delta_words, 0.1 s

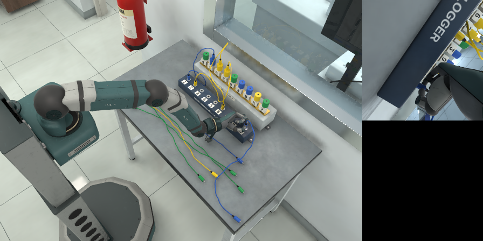R 294 1248 824, 93 12 -35, 36 -8 93, 0, tips 17 36 105, 18 58 107, 7 45 63. Base. Camera 2125, -1 82 57, 100 1 0

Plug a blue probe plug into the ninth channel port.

R left 2 down 13 near 1 tipaway 0t505521487i505479485m500500500 B500500500
